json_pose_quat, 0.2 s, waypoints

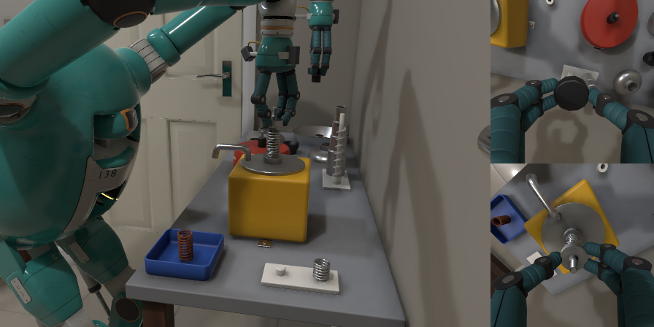R 517 -22 225, 0 -1 -100, 38 92 -1, 24, tips 0 -20 145, 12 22 146, -12 20 146. L 555 239 303, 0 0 -100, -32 95 0, 34, tips 0 26 145, 12 -25 146, -12 -25 146. Camera 690 -731 368, -29 91 -31, 95 31 1
{"right": {"position": [0.517, -0.022, 0.225], "rotation": [0.001, 0.194, 0.981, -0.004], "gripper": 0.024, "thumb": [0.000, -0.020, 0.145], "index": [0.012, 0.022, 0.146], "middle": [-0.012, 0.020, 0.146]}, "left": {"position": [0.555, 0.239, 0.303], "rotation": [0.002, -0.161, 0.987, -0.001], "gripper": 0.034, "thumb": [0.000, 0.026, 0.145], "index": [0.012, -0.025, 0.146], "middle": [-0.012, -0.025, 0.146]}}

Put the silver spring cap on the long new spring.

{"right": {"position": [0.517, -0.022, 0.211], "rotation": [0.000, 0.198, 0.980, -0.006], "gripper": 0.010, "thumb": [0.000, -0.010, 0.141], "index": [0.012, 0.013, 0.143], "middle": [-0.012, 0.013, 0.143]}, "left": {"rotation": [0.004, -0.158, 0.987, 0.001], "gripper": 0.020, "thumb": [0.000, 0.003, 0.137], "index": [0.012, -0.007, 0.141], "middle": [-0.012, -0.006, 0.140]}}
